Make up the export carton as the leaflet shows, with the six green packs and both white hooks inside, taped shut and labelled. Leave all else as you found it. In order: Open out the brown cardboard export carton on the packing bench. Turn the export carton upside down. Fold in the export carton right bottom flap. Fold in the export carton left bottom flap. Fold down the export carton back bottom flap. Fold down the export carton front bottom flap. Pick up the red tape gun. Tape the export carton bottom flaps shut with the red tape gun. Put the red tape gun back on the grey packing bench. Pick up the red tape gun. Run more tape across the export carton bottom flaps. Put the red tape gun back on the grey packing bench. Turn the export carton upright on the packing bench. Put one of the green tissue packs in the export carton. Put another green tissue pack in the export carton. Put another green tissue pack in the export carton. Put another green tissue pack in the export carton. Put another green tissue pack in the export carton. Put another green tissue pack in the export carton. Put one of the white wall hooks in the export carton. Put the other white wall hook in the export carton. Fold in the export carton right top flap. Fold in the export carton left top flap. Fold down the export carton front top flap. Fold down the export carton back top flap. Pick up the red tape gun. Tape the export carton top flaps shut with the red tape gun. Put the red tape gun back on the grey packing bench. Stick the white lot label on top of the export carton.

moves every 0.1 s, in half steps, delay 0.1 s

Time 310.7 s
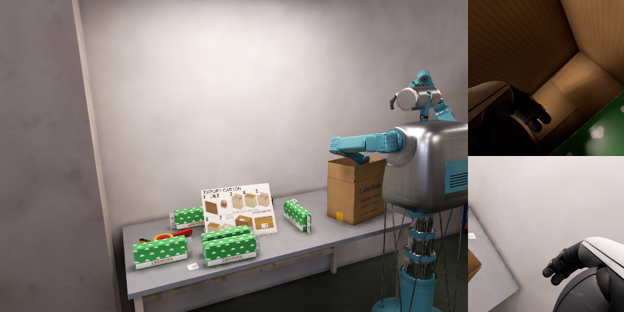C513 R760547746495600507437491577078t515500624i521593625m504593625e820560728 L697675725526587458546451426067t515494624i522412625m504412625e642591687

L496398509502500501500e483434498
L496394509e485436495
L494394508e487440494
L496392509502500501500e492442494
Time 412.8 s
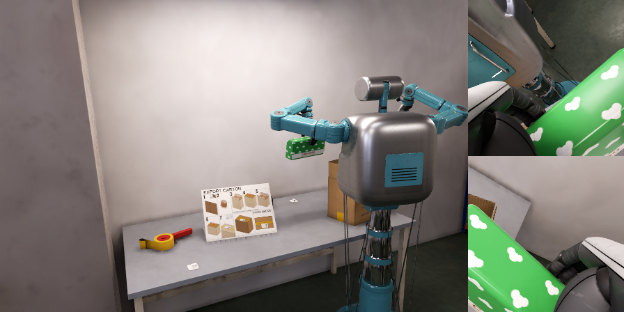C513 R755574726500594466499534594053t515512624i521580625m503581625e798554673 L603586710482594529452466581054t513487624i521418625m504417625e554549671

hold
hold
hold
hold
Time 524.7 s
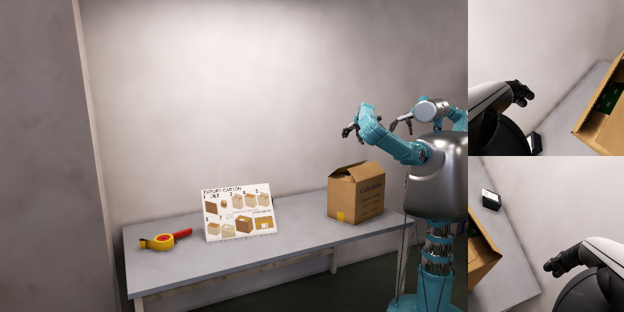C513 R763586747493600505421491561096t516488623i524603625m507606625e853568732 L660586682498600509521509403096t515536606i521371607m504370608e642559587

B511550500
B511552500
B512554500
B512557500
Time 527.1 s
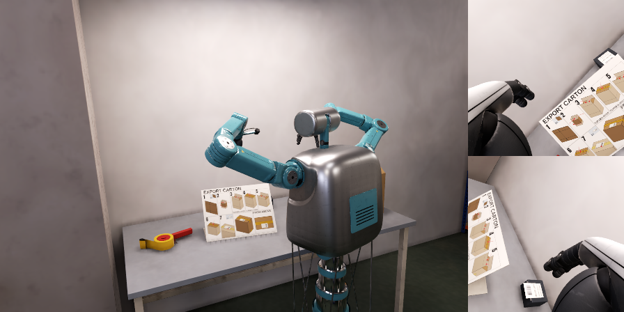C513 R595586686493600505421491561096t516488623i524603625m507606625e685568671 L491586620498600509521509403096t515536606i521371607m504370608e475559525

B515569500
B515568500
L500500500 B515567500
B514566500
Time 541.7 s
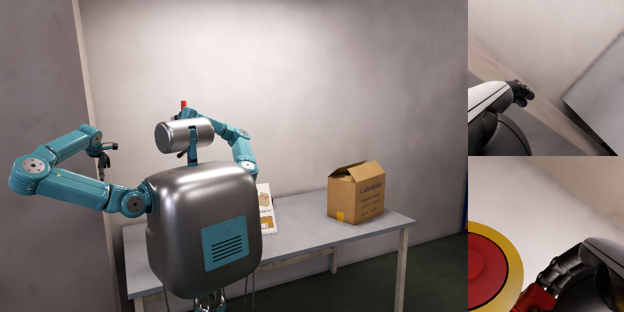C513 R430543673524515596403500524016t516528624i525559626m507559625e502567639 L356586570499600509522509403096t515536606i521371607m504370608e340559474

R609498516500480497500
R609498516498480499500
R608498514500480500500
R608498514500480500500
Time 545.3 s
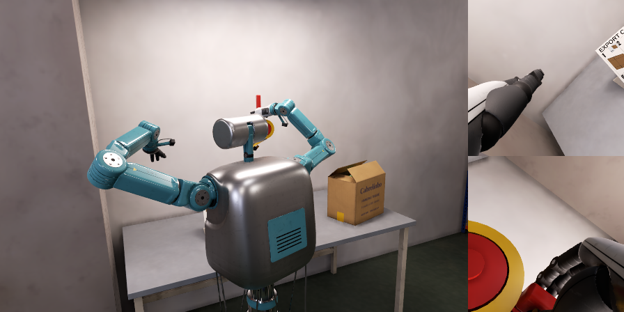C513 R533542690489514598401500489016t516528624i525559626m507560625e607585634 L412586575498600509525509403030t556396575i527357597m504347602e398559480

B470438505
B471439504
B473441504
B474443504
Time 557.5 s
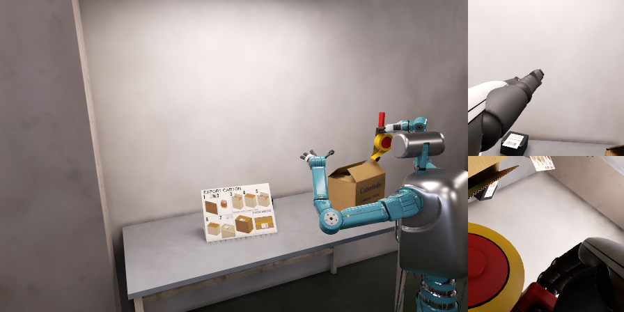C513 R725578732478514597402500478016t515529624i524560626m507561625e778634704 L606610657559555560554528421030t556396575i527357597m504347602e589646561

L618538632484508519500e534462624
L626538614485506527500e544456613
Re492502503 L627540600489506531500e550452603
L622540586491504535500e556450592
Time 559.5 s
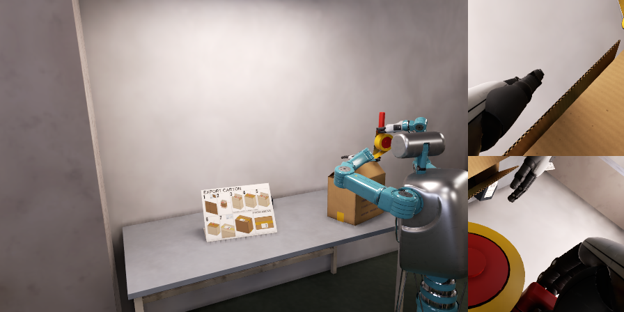C513 R725578732478514597402500478016t515529624i524560626m507561625e777634704 L673635712503589545519543412030t556396575i527357597m504347602e625616617

R528504539499490506500 Le502484498
R539508552499488508500
R548510563497486512500 Le500484496
R552510569497484512500
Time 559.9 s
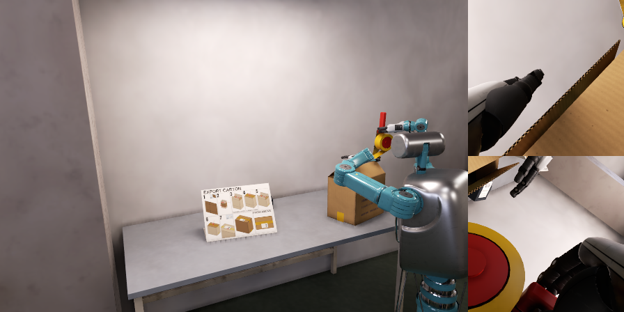C513 R730579739471514595404495472016t515529624i524560626m507561625e778639703 L673635712503589545519544412030t556396575i527357597m504347602e625614617

R551510571499482512500 L500498500500500502500e504480496
R553510571499482514500 Le503480494
R553510571497484514500
R551510571497484512500
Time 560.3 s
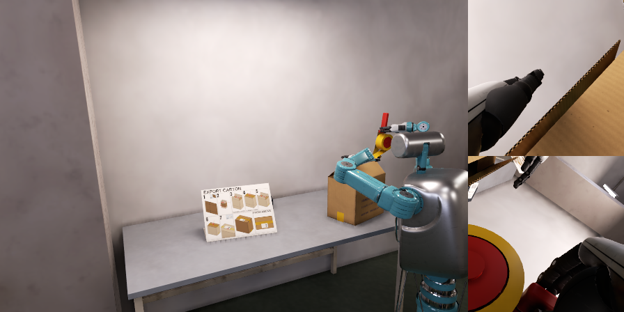C513 R741582755457512589410485459016t515529624i524560626m507561625e778643702 L673634712502589545518544412030t556396575i527357597m504347602e625610616

R548510565499486512500
R545508558499488510500
R532504543499490506500
R522502526500494504500 L500500498
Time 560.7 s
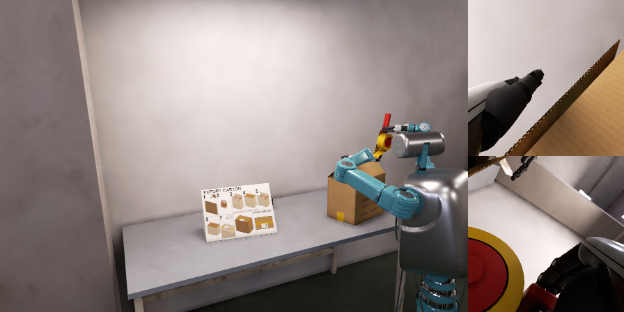C513 R751584769446509583417476449016t514529624i524560626m507561625e779636703 L673635712502589545518544412030t556396575i527357597m504347602e625610616

R509500511
Rt502523492m499490495
R500498500
hold
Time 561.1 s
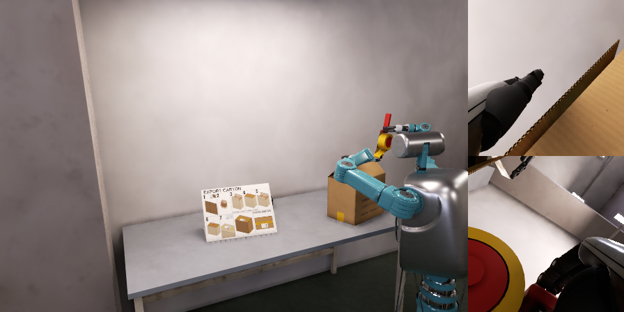C513 R753585773443509582420474446016t513529624i524559626m507561625e780632703 L673635712502589545518544412030t556396575i527357597m504347602e625610616

R500500500500500502500 L500500500
R504510500497500506500 L500504500
R508524505493500509500 L500508500
R515544509489500515500 L500516498
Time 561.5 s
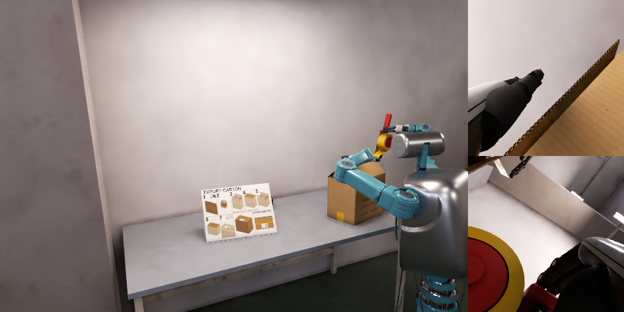C513 R754586773443508582420472447016t514529624i524559626m506561625e780633703 L673635712502589545519544412030t556396575i527357597m504347602e625610616

R523562514486500523500 L500524498
R529576517483500527500 L500528500
R530582519481500528500 L500528500
R530584519481500528500 L500528500
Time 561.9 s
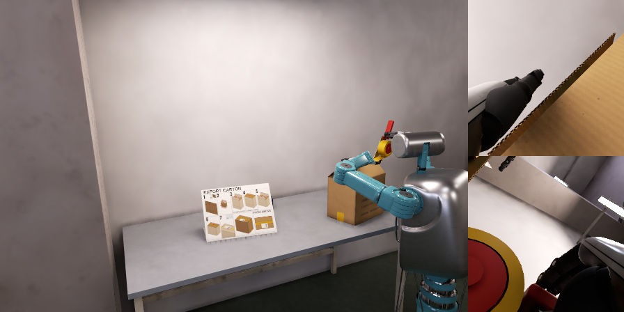C513 R758599776442508581426455451016t513529624i524559626m506561625e780645701 L673640712502589545518544412030t556396575i527357597m504347602e625613616

R527582517481500530500 L500528498e496508500
R523576512481500530500t504524492 L500526498
R521570510479500528500 L498522500
R518564506479500528500 L498522498
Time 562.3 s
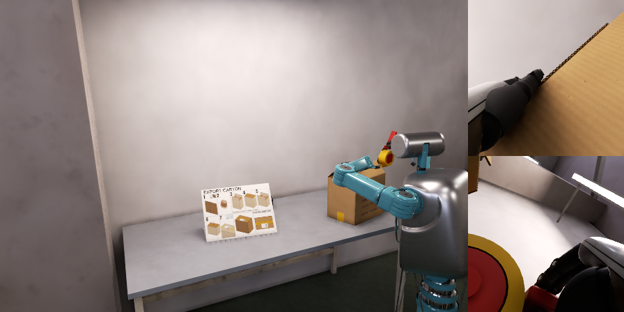C513 R764617780440506580438433459016t511529624i523558626m507561625e778657699 L673645712502589545518544412030t556396575i527357597m504347602e624615617

R514560503481500528500 L500522498
R512560503481500530500t507524492i498488495m499489495 L500522498
R512560503479500530500 L500524498
R512558503479500530500 L500524498
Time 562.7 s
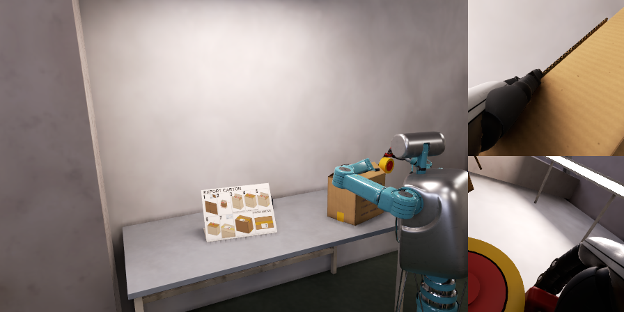C513 R768630781439504579455416470016t511528624i523557626m507561625e774666696 L673649712502589545519544412029t555396574i527356596m504347602e623618617

R512558501481502528500t509525492 L502526498
R510558501481502528500 L502528498i499501502
R506556501481500526500 L502530498
R498550498486500523500 L500534496t501501502
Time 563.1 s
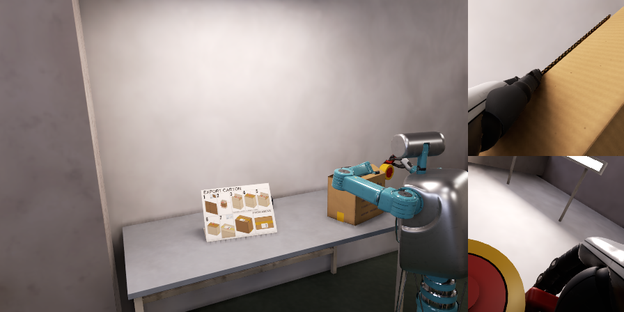C513 R770644781438503579474405483016t510528624i524557625m507561625e770673692 L673653712502589545519544412029t554395573i527355596m504347602e623620617

R493544493488500519500t511525492m499488495 L500538496i499503503
R487538491491500513500 L500542498498500500500t501501502i499504504e498542502
R485530491493500509500 L502542498i500503503
R485522493495500508500 L500538496t502502502i500502502
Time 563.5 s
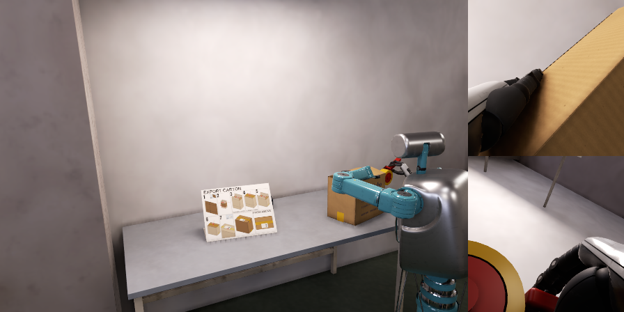C513 R769653780438502578487401492016t511528624i524557625m507561625e766679689 L673659711502589546518545413029t555395574i526356596m504347602e622626617

R490514495497500506500t512526492 L500532496
R496506498498500504500 L500524498
R498500500 Li499503504m500503504
Rt513526491 Li499504504m500504505
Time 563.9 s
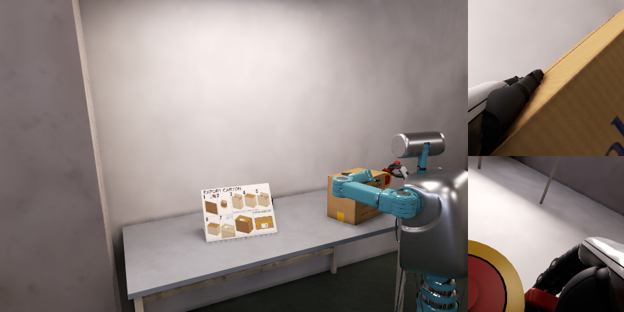C513 R767657779438501578491401494016t511528624i524556625m507561625e763682687 L673663711502588547519546413032t555396575i527355595m505344599e622629617

hold
Li499504504m499504505
Lt502501500i499504504m499505505
Li499504505
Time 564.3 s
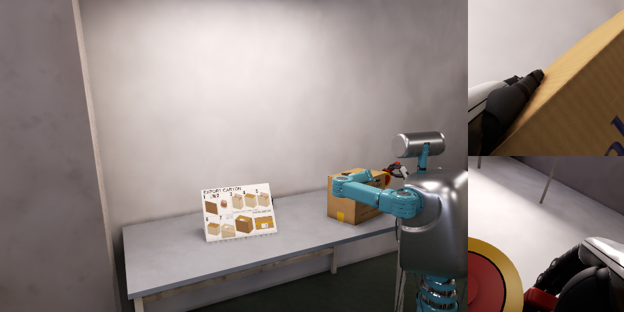C513 R767657779438501578491401494016t512527624i524557625m507561625e763682687 L673663711503588547519545413031t555396575i527356595m505344599e622629617

R498498500 Li499503504m499506506
Rt513527491
R498500500 Li498504505
R498500500 Lm498505506
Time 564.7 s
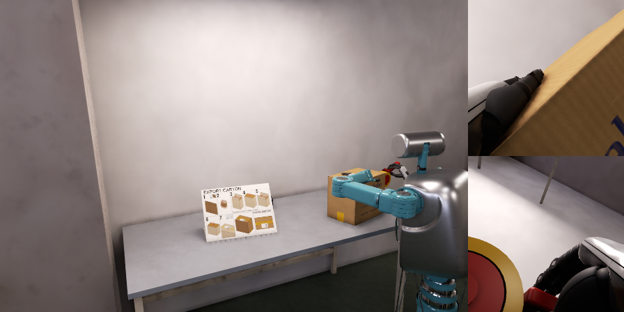C513 R767657778438501578491401494016t513527624i524557625m507561625e762682687 L673663711503588547519545413031t556396575i527356596m505345599e622629617

Lm498506507
R498498500 Li498504504
R498498498 Lm499506507
R498500500 Lm499507508
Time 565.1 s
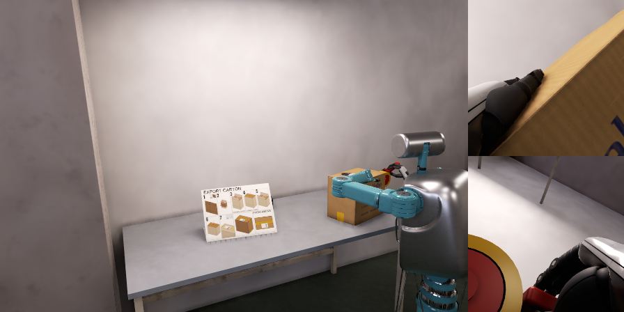C513 R766657778438501578491401494016t514527624i524557625m507560625e762682686 L673663711503588547518546413030t556396575i527357597m504345600e622629617

R498500500
Lt502500500m499507508
Rt513527490 Lm499508508
R498500500 Lm499508509
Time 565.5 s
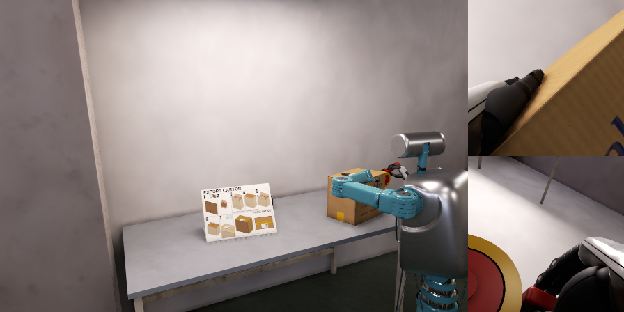C513 R766657778438501578491401494016t514527624i524557625m507560625e762683686 L673663711503588547518546413030t556396575i526357597m504345600e622629617

Lt501501500
Lt501500500i500503504
Lt500500501
Lm499507508
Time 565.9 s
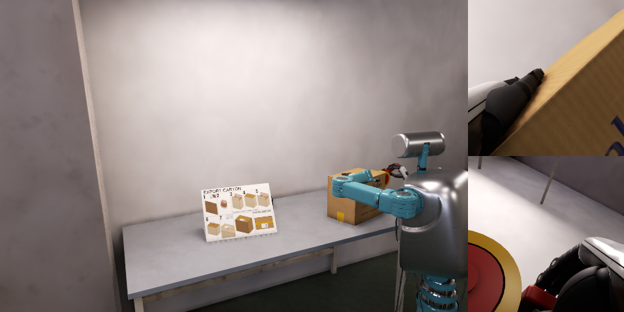C513 R766657778438501578491401494016t516527624i524557625m507560625e761683686 L673663711502588547518546413030t556396574i526357597m504346601e622629617

hold
R498498500 Lt501501500i500504504
Lt499500501
R498500500 Li500503503
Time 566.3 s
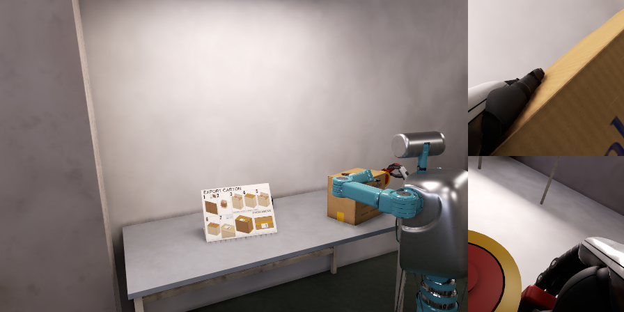C513 R766657778438501578491401494016t516527624i524557625m507560625e761683686 L673663711502588547518546413030t557396574i526357598m504346601e622629617

R498500500 Li500503502
R496500500
Li500502502m501508508
Li500504504
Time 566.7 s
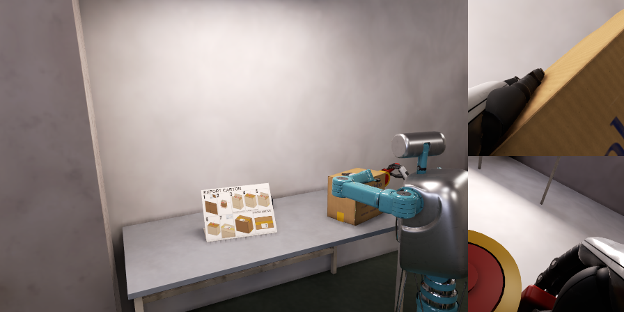C513 R765657777438501578491401494016t516527624i524557625m507560625e761683685 L674663711502588547518546413030t557396574i526357597m503345601e622629617

Lm501507507
Rt509527490 Lm501509508
Lm501510509
Li500504504
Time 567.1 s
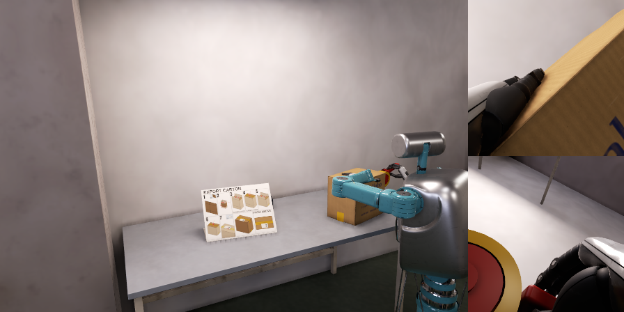C513 R765657777438501578491401494016t516527624i524557625m507560625e761684685 L674663711502588547518546413030t557396574i526358597m504346601e622629617

Lm501509508
R498500500 Lt498500500m501508508
hold
R496500500 Lt498500500i500503504m500507508
hold
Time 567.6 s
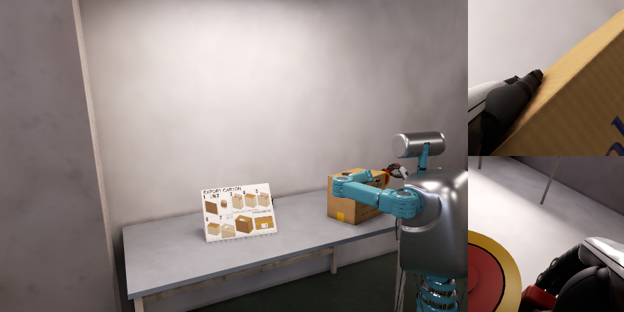C513 R765657777438501578491401494016t516527624i524557625m507560625e761684685 L673663711502588547518546413029t554396574i527358597m505347601e622629617

Lt502500501
Li500502503m500510510
Li499501502
Lt499500501m499510511
hold
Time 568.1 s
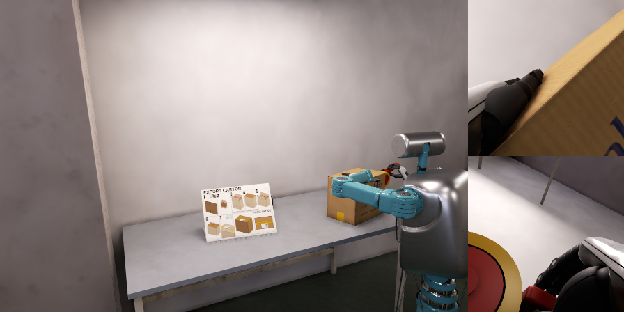C513 R765657777438501579491401494016t515527624i524557625m507560625e760684685 L673663711502588547519546413029t556396574i527357598m505346601e622629617

hold
Lm500510510
Li500501501
R496498500
Lt500500501
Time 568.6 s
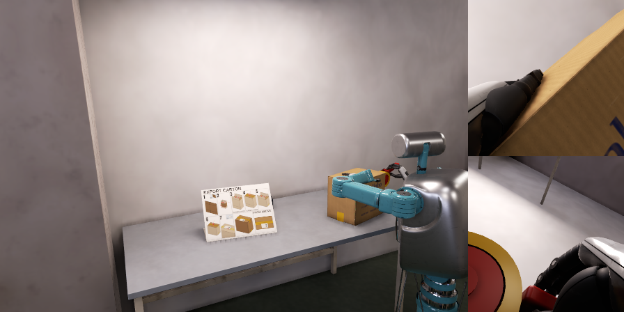C513 R765657777438501579491401494016t515527624i524557625m507560625e760684685 L674663711502588548518546413029t555396574i526357598m504346602e622629617

R496500500 Li500501501
Ri498490496 Li500501500
Lt501500500i501501500m501510510
hold
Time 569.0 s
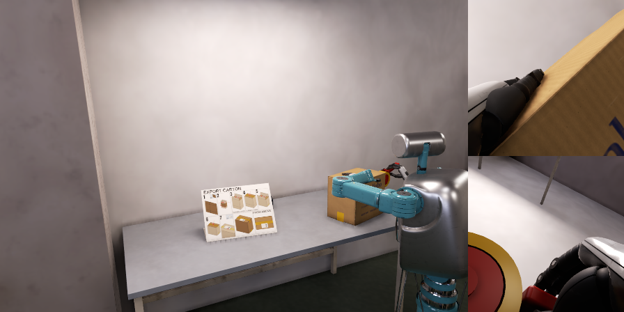C513 R765657777438501579491401494016t515527624i524557625m506560625e760684685 L674663711502588547518546413029t556396575i526357597m504346602e622629617

Li500502501
Lt497499501i500502502
Lt498499501i500502502
hold
R496492500t511530488i497489495m499488494 Lm501511510
R496478500t511531488i497488495
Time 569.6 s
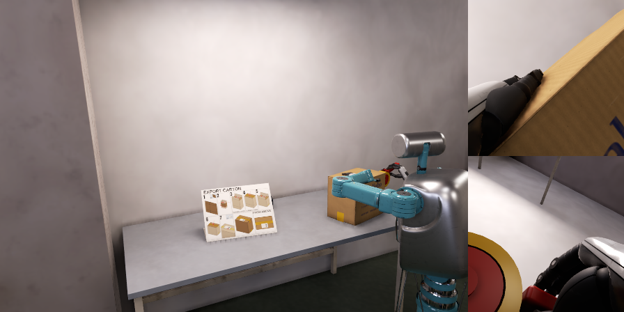C513 R765657777438501579491401494016t515527624i524557625m506560625e760684685 L673663711502588547518546413029t555396574i527358597m505346602e622629617

R496470502m499487494
R498466502 Li499501502
R498466500 Lm500511511
R498466500
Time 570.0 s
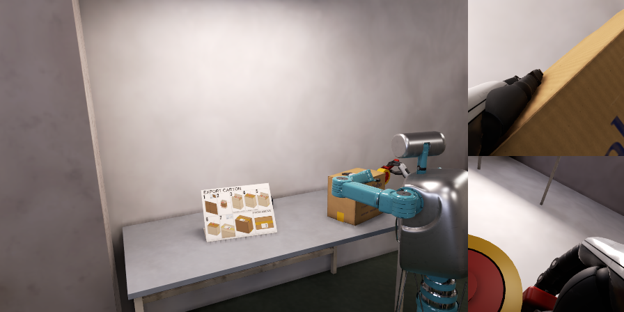C513 R764650777438501578491401494016t514527624i523557625m507561625e760683686 L673663711502588547518546413029t555396574i527358597m505347602e622629617

R498476500 Lt500500501i499500501
R500488500
Lt500500501i499500500m499511511
Lm500511511
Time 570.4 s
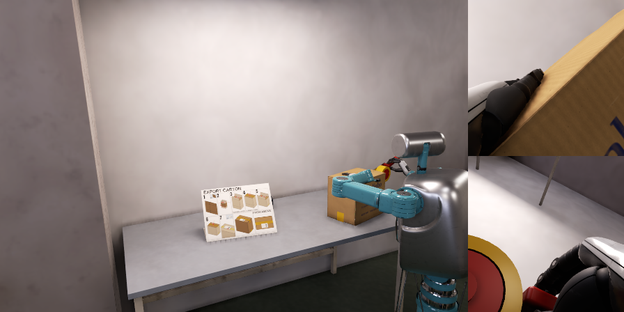C513 R765646777438501578491401494016t514527624i523557625m507561625e760683686 L674663711502588547518546413029t556396574i527357597m504347602e622629617

Lt501501500i499502502
Lt499500501i500500499
R496500500 Li499500500
Ri498489496 Li499500500
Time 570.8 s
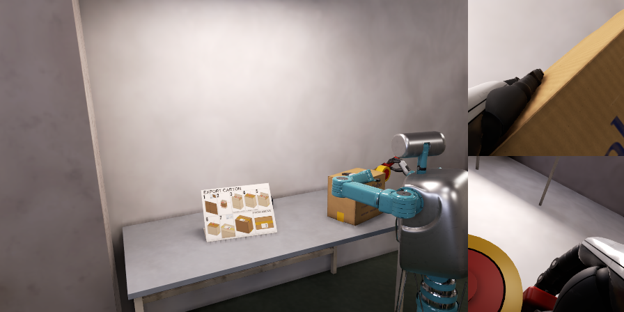C513 R765646777438501578491401494016t514527624i523557625m507561625e760683687 L673663711502588547518546413030t556396574i526357597m505347602e622629617

Lt500501500i500500501
Lt501501500i501500500
Lt500501500
Lt499500501
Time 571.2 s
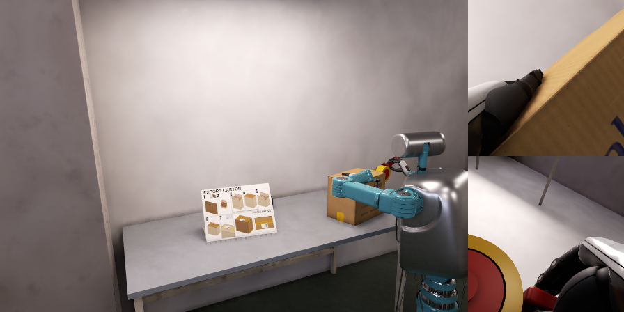C513 R764646777438501579491401494016t514527624i523557625m507561625e759683686 L673663711502588547518546413030t555396574i526357597m505347602e622629617

Lt501500501m499511511
hold
Li501499498
hold
Li502499497
Rt513531487m498486493 Li502499497
R494496499500498500500 Li502499497
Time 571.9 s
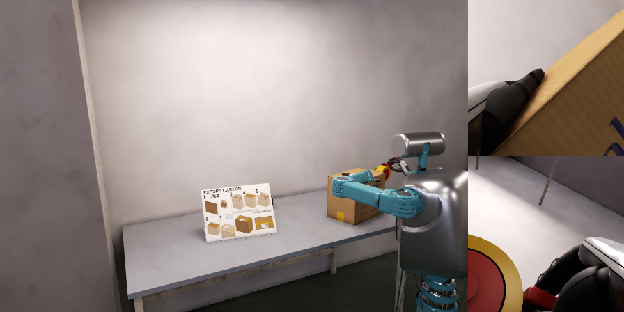C513 R765646777438501579491401494016t514527624i523557625m507561625e759683686 L674663711502588548519547413029t556396574i526357598m504347602e622629617

R492490501502498496500 Li502499497
R490480501507500491500 Li501500496
R488470501512500483500 Lt499500500i501499495
R486460501514498477500 Li500500497
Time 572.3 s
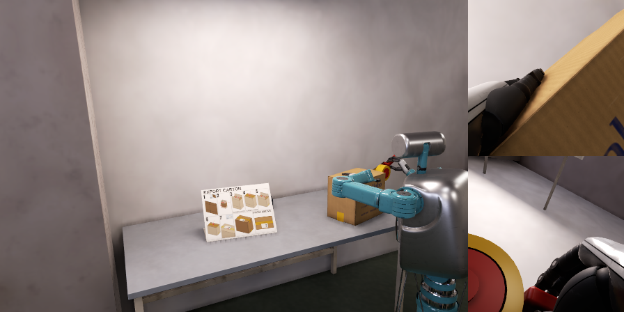C513 R764643777438501578485402490016t514527624i523557625m505561625e760682687 L674663711502588548518546413029t556396574i527357597m504347602e622629617

R482456498516498475500 Lt499500501i499501502
R480454494519500474500 Li499501503
R479454490519500472500 Li499501503
R475454488519500472500
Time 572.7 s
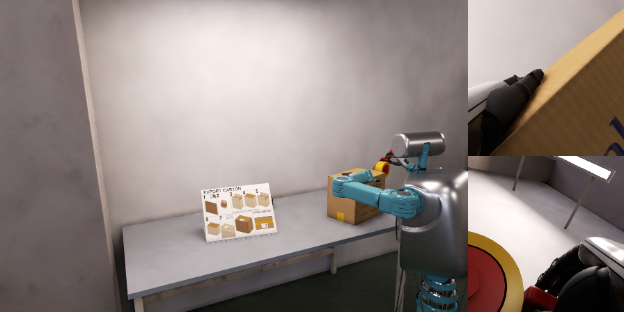C513 R760634776438503578466409477016t515527624i523557625m505561625e764677691 L674663711502588547518546413029t556396574i527357596m504346602e622629617

R473454485519500472500 Lt500501500i500499500
R473454485519500472500 Li500500501
R475452484519500472500 Li500500501
R475454484519500472500 Lt499500501
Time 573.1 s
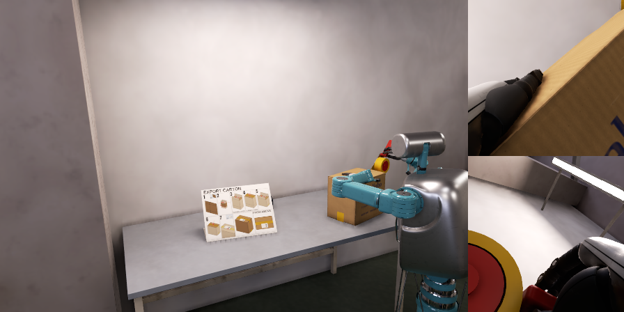C513 R755624773439506579446424464016t516527624i523558625m505561625e767673693 L673663711502588547518546413030t554396574i527356597m505346602e622629617

R473454483519500472500t510531488m501487494 Lt500500501i500501501
R473456485519500472500 Li500503503
R471460483519500472500 Lt499500501i500500499
R470464481519500474500 Lm500511511
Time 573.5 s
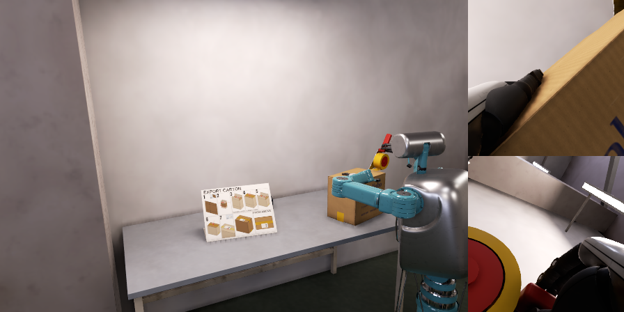C513 R749615769440508580431444454016t518528624i523558626m507560625e771668696 L674662711502588548518547413029t555396574i526358598m504347602e622629617

R468472481518500476500 Lt499500500i501499498
R466476481516498475500t505530488m498487493 Li501499497
R466478479516498475500 Li501499497
R466478479516500475500 Lt501500500i501499497
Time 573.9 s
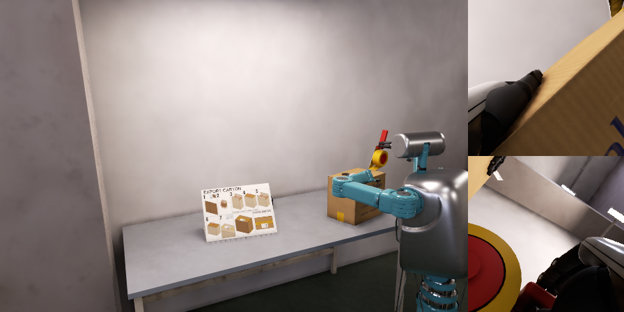C513 R742609764442508581422466447016t519528624i523559626m506560625e773663697 L673663711502588548518547413029t554396574i527357598m505347602e622629617

R466480479516500475500t505530488m500488494 Li501499497
R466480479516500477500 Li500503501
R466478479516500477500 Lt499500501i501499496
R466480479516500475500t503530488 Li501499495
